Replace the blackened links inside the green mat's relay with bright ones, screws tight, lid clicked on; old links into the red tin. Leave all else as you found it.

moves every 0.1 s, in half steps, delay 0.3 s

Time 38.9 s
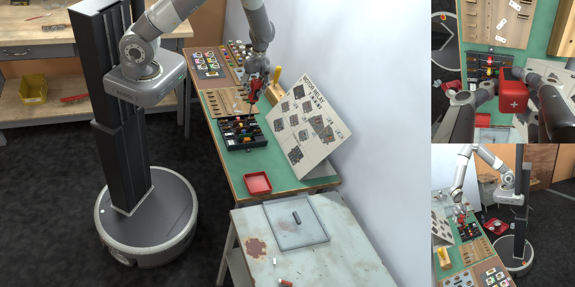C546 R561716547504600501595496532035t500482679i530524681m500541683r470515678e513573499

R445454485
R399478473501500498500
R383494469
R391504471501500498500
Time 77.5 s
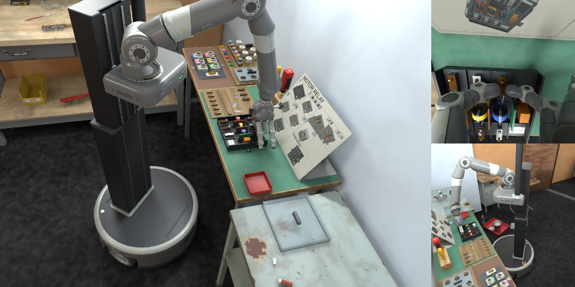C546 R572761526500600500525500403008t500482659i530624657m500514661r470624657e533602511

Rt500505496i500492506m500493496r500493506
Rt500507496i500492506m500492496r500492506
Ri500492506r500492506
R500496500i500492505r500492506
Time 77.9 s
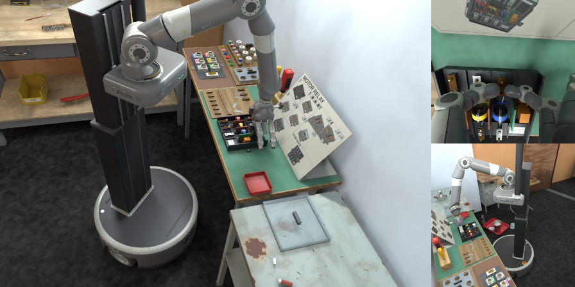C546 R572761526500600500525500403007t500482658i530619662m500513659r470621660e533602511

R500492500i500492505r500492505
R500476500i500492505r500492505
R499452497i500492505r500492505
R500440478500492500500i500492505r500492505e477454470
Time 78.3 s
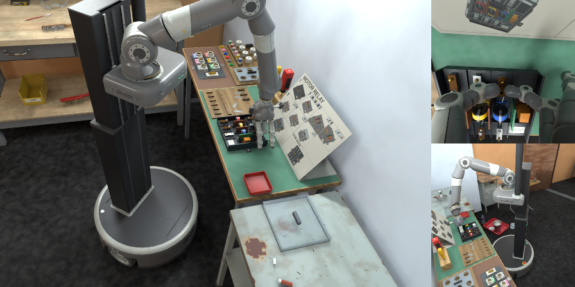C546 R572760526500600500525500403007t500482658i530608669m500513660r470609668e533601511

R495444444497482501500i500491504r500492505e477456448
R496462408496474500500i500494503r500492504
R496484385496468500500i500495502
R495498376496464500500
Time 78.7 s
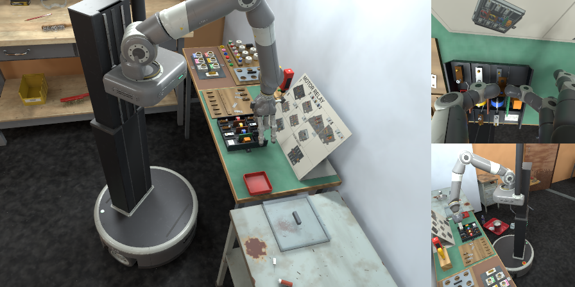C546 R572749520501600499531499405007t500482658i530600674m500513660r470601673e528592505

R495500374496462498500i500498501r500498501
R494500373496462498500
R494500373495464497500
R494500373496464495500
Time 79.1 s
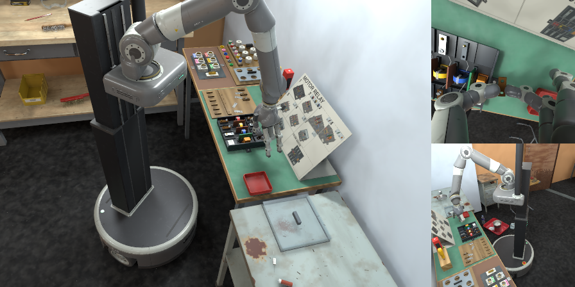C546 R571747493503600496556496417007t500482658i530595676m500513660r470596676e525589488

R495500376496464495500e467506402
R494512385497466496500e473518409
R495536405497472496500e488536431
R497550440496482498500e505544455
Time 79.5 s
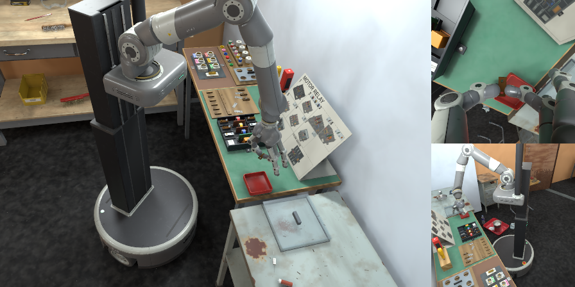C546 R569747465507600495577491437007t500482658i530595676m500513660r470595676e519590467

R499548475498494499500e516538486
R501532494e518524505
R499514502e510508507
Re504500505
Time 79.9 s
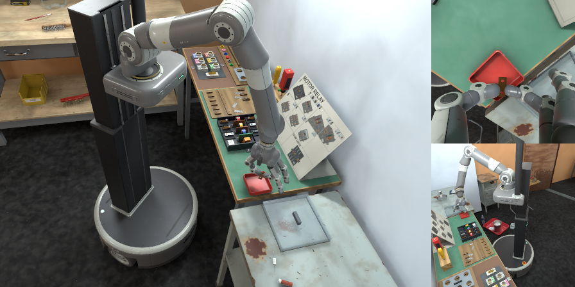C546 R568756451509599495586490449007t500482658i530595676m500513660r470595676e519598456

hold
hold
R502520496
R503538495
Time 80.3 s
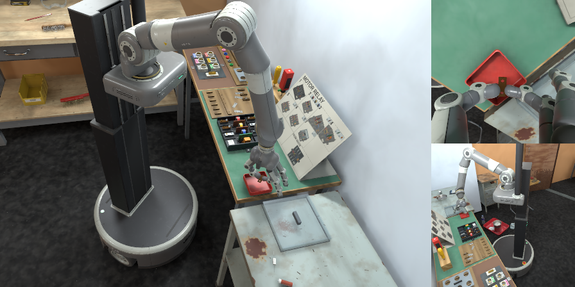C546 R568758451509599494585489449007t500482658i530595676m500513660r470595676e520600457

R502540496
R501528498
R498514499
hold
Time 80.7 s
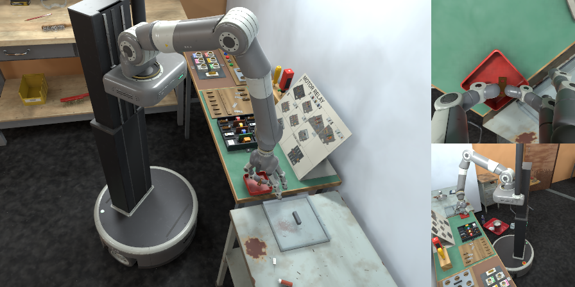C546 R569765450509599495585490449007t500482658i530595676m500513660r470595676e523605457

R500506500
hold
R500500500500500500500
hold
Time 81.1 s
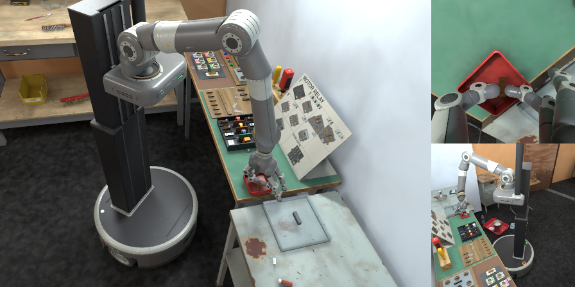C546 R569766450510599493585488449007t500482658i530595676m500513660r470597675e525606459

hold
hold
hold
R500500500500500500500
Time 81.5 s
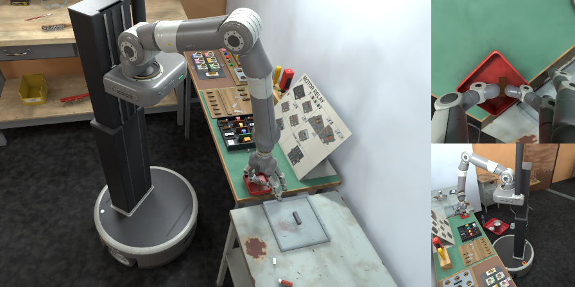C546 R569766450511599493585487449007t500482658i530595676m500513660r470596676e525605460

hold
hold
hold
Rt500505497m500494497
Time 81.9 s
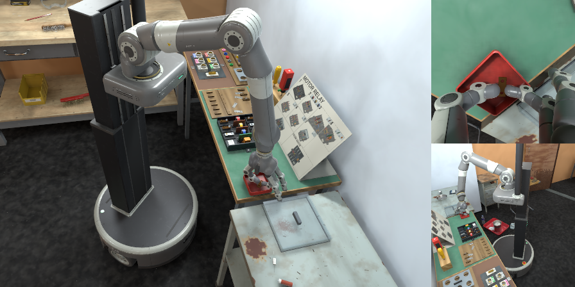C546 R569766450511599492585486449007t500482658i530595676m500513660r470596676e525605461

Rt500502499m500498499
Rt500499500m500501500r500499500
Rt500498500m500502500r500499500
Rt500496500m500504500r500501500
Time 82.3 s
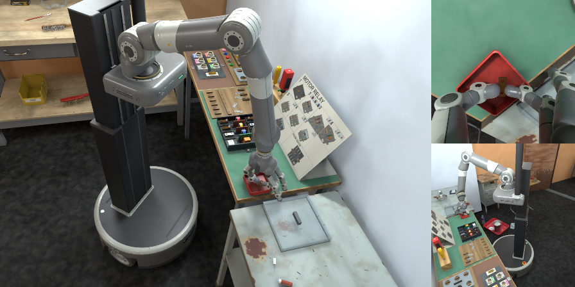C546 R569766450511599492585487449007t500482658i530595676m500513660r470596676e525605461

Rt500495500m500505500r500500501
Ri500515492m500506500r500514493
Ri500520489m500505500r500517490
Ri500523485r500519487
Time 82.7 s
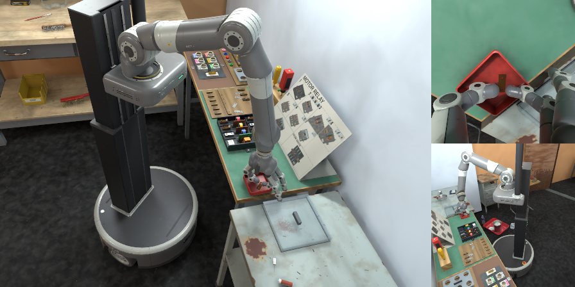C546 R569766450511599492585487449015t500479658i530595676m500517660r470597676e525605460

Ri500516489r500513490
R500496500502500501500i500511491r500512490
R499470502504500505500
R499442506i500503497r500506495
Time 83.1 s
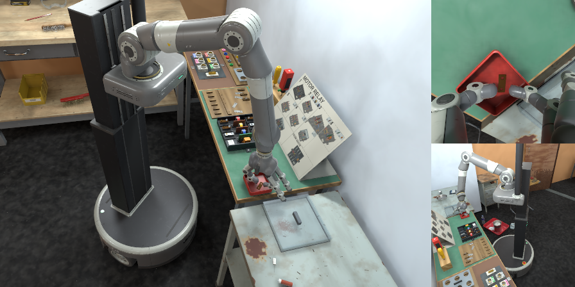C546 R569766450511599493585487449021t500477658i530620661m500521660r470617663e525605460

R492426528502498501500i500502498
R490424558
R486450592501498503500
R481480616502496505500
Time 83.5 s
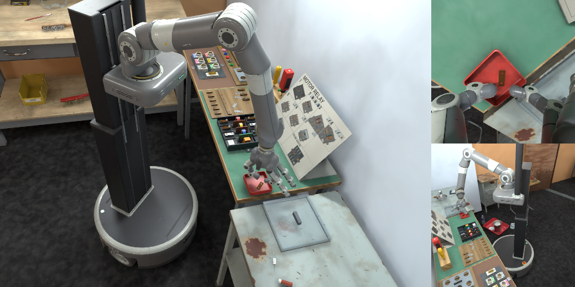C546 R568752454510599495586489449021t500477658i530624657m500521660r470624657e519596458

R479496627502496505500
R480500629503496504500
R478500630503496504500e518492588
R477500628501496503500e513494588
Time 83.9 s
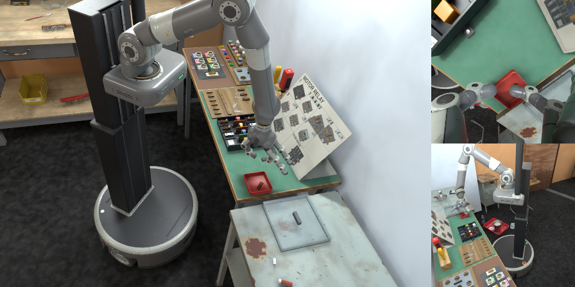C546 R565748476508600496587491451021t500477658i530624657m500521660r470624657e521588475

R479500629501496503500e509496588
R478500630503496504500
R479500629503496504500
R479502629501496503500
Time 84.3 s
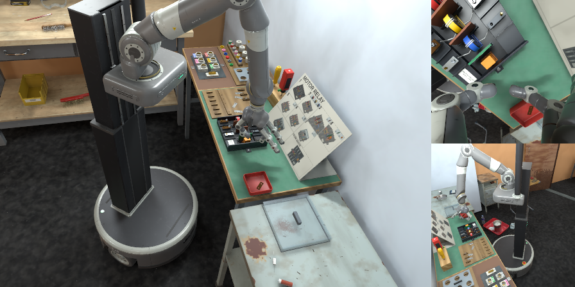C546 R560748506506600497588493454021t500477658i530624657m500521660r470624657e524586496

R479502629501496503500
R478500630503494504500
R479498629
R478498626501496503500
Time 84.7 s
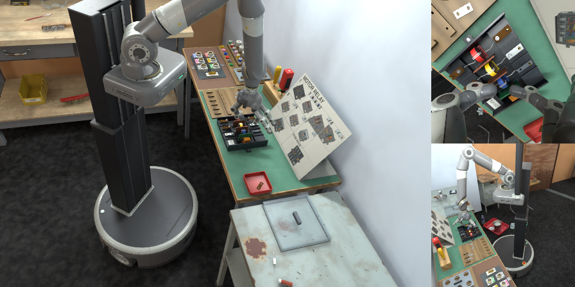C546 R555748535504600498590496456021t500477658i530624657m500521660r470624657e524587515

R479502629503496504500e495522558
R480510622503496504500e498530555
R485534598502496501500e504544558
R488558571
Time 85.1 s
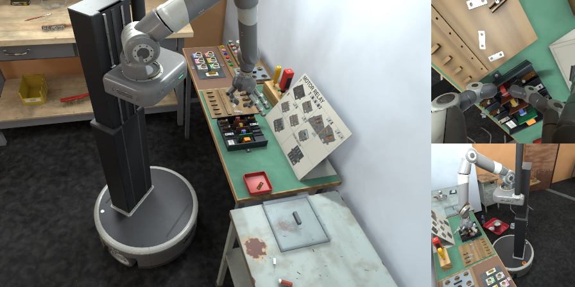C546 R550748567501600499591499459021t500477658i530624657m500521660r470624657e522590530

R493560535502498501500
R500546509
R501524498
hold
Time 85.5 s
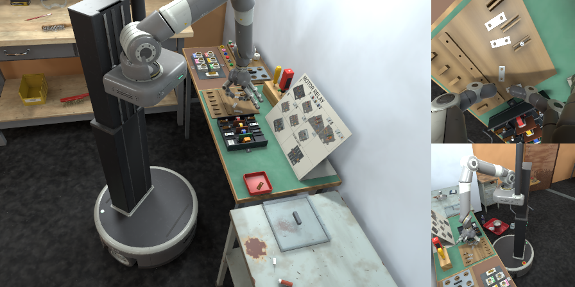C546 R548760580499600499592500461021t500477658i530624657m500521660r470624657e524602542

R501500498
R501500498
hold
hold
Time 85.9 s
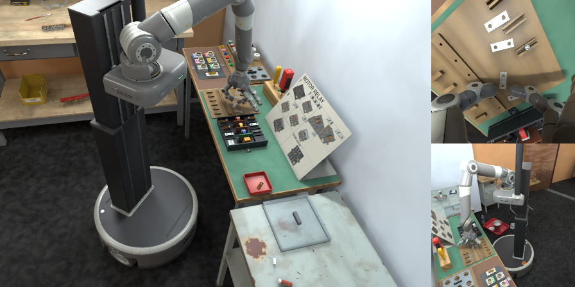C546 R548762580500600500592500461021t500477658i530624657m500521660r470624657e525604543

R501516498
R503532499
R503530499
R500518500
